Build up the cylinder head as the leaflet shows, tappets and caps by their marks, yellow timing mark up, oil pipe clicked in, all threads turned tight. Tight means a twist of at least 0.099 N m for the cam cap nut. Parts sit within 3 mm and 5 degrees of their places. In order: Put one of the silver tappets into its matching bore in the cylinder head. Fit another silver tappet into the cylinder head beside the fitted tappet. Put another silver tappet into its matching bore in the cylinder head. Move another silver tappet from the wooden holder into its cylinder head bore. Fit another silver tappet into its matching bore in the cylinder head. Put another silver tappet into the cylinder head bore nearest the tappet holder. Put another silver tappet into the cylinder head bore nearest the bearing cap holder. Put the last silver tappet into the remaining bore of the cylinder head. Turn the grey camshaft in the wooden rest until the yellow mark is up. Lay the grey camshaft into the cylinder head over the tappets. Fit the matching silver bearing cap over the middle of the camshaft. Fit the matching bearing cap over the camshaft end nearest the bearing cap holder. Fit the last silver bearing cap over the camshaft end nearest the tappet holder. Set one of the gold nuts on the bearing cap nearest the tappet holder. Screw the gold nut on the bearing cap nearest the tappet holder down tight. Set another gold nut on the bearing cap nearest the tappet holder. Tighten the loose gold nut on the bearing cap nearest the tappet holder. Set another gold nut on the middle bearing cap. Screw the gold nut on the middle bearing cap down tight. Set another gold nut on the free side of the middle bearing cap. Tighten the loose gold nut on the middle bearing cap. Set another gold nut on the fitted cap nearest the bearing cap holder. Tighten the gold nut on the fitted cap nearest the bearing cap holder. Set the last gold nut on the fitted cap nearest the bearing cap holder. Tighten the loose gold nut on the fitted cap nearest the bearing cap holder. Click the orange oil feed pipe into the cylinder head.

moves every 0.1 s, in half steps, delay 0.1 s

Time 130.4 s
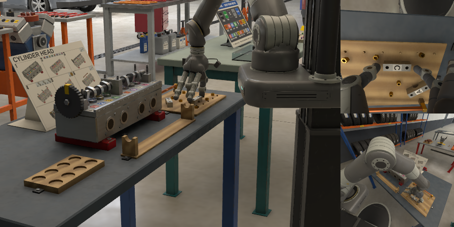C517 R525646789498600496452495412088t500443676i530625657m500554678r470625657e562505734

R500500500500498500500
R500500498
hold
hold
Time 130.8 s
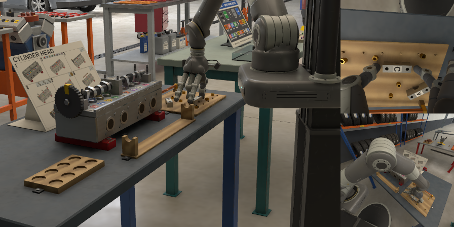C517 R525647789498600496453495412088t500443676i530625657m500554678r470625657e562505734

hold
Rt500505500m500495500
hold
Rt500505500m500495500
Rt500505500m500495499
